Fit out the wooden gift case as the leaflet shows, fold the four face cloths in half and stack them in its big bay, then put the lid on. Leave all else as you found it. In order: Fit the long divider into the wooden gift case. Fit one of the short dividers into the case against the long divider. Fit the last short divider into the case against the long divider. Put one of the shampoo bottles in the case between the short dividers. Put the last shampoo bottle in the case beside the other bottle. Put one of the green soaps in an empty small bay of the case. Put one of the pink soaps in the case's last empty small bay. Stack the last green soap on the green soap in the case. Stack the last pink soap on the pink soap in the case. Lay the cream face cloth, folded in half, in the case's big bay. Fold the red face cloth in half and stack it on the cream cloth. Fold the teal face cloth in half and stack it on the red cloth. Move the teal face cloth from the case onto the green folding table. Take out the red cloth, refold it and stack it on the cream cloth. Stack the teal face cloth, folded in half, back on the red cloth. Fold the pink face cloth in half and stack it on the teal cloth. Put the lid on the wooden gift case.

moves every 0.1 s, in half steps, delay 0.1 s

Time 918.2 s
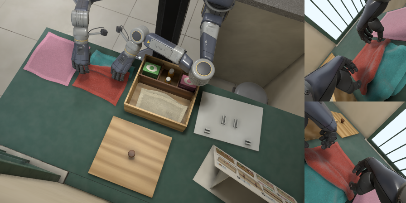C568 R435761391499600498492498400025t516528624i521568625m504569625r487565621l472567610e422748484 L474760384499600498570502571026t515472624i521433625m504430625r487433621l473431609e562712364

R487500470496500502500t499500501i500498500m500497500r500501500l501501500 L479502451496502502500t500500501m500503501
R485502470496500504500t500503500m500499500r500499500l500499500 L479504451496502504500t500499500i500503500m500504500r500502500l500502500e506500499
R485502470496502504500t501507499i500496500m500499500r500499500 L479504451496500504500t499500500i500503500m500504500r500502500l500502500e500496500
R487500470496502504500t500501500i499500500r500498500l500498500 L479502449496500504500t500497500i500501500m500501500r500503500l500503500e500498500
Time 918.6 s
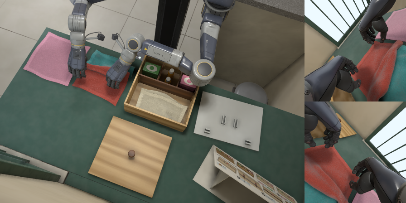C568 R431762384498600496491496400019t515531624i521565625m504567625r487564621l472566610e421748480 L469761373498600496570504571022t515471624i521435625m504433625r487434621l473433609e563712363

R487500472496500502500t500504499i500498499m500498500 L479502453496500504500t500492498i500503499m500501499e494498501
R487500474496500502500t499498501i500498500m500497500r500499500l500498500 L481502456496500504500t500500501i500501500m500501500r500503500l500502500
R490500479496500502500m500496501r500499500 L484502464t500496499i500503500m500502500
R492500483496502502500t500499500i500501500m500501500 L489502473498500502500t500502501i500501501m500503501
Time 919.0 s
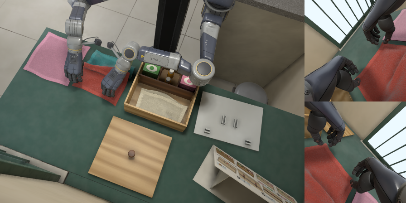C568 R428762378497600493491493401016t515532624i521562625m504564625r487563621l472564610e420747477 L465762363497600493571507570017t515468624i521437625m504435625r487438621l473435609e562712364

R497500490t501509498i500497499m500499499 L494500483498500502500t500497499i500501500m500501500
Rt500502500i500499500m500499500 Lt501490497i500504498m500502499
Rt501507498i500496499m500496499 Lt500498500i500502500m500501500
Rt501510496i500494498m500495499 L502498502t500495499i500504500m500502500
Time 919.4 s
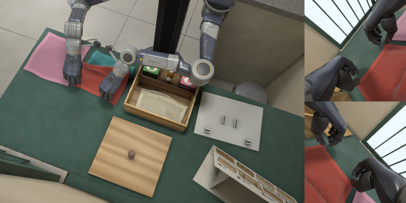C568 R428763376496600492490492401010t516537623i521561624m504562625r487562621l472564610e420747476 L463762360496600492571508570007t516461622i521441624m504437625r487438621l473436609e562712364

Rt499495501i500502501m500500501 Lt500494498i500505499m500503499
R500504498498500502500t499494502m500502501 L502504498496500502500t499505501i500498500m500501500
R499514494493498505500t499497501i500502501m500501500r500499500l500499500 L502514496492500503500i500496501l500501500
R499522492489498507500t500497501i500501500m500499500e518520516 L500522496489500505500m500500501
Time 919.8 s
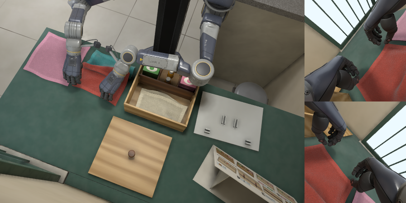C568 R427764376495599490491490401011t515536623i521562625m504562625r487562621l472564610e421749477 L463764360495599490571511570009t515464623i521440625m504439625r487438621l473436609e562713364

R499526494485500506500t500502500i500498500m500498500e526526523 L499526494487502507500t500504501
R498528496485500504500t500498501i500501500m500501500 L498528496487502507500t501499500i500501500r500501500
R500528496489500505500t500504499i500497499m500500499 L498530496489500505500t500500501i500501500
R500528498494500503500t500497501i500500501m500500501 L498530498492500503500
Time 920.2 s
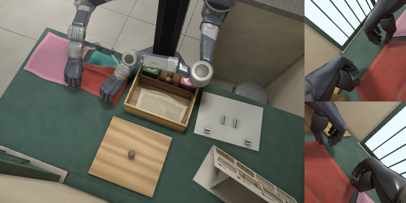C568 R426770374491598481492480402010t515536623i521561625m504561625r487561621l472563610e427755481 L462770358491598481570520568012t515466624i521440625m504439625r487439621l473437609e562717365

R502528500i500500501m500499501 L500528500e498514504
R502522500 L502524500e500508502
R502516502 L502516500e498506502
R502510502 L504510500
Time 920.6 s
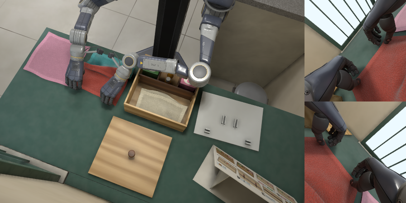C568 R426775374491597479492479403012t515534624i521561626m504560626r487561621l472563610e431757483 L462775358490597479570521568012t515467625i521440625m504439625r487439621l473437609e562720365

L504504502
R502504500
Rt500498501 Lt501501500
Rt500497501 Lt501502500
L502502500
L500504500
R502502502 Lt501503500
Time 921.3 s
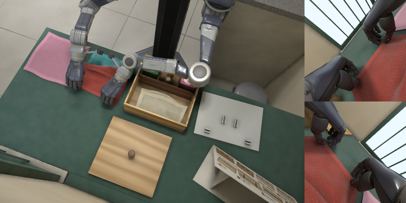C568 R426776374490597479492478403011t515535624i521561626m504560626r487561621l472563610e431758483 L462776358490597479570521568012t515466624i521440625m504439625r487439621l473437609e562720365

Rt500496501
R500500496 L502502498
R497498490 L503500494t501502501
R496498485t500496500 L499498488
R492500483 L496500483
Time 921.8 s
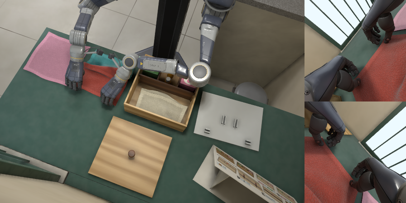C568 R426775372491597480492479403015t515530625i521561626m504560626r487561621l472563610e429757481 L462776357490597479570521568014t516468624i521440625m504439625r487439621l473437609e562720365

R490500481t499500499 L492502481
R490498479t499502500 L492502479
R490496477t499503500 L491500475t499498500
R491496475 L489500473
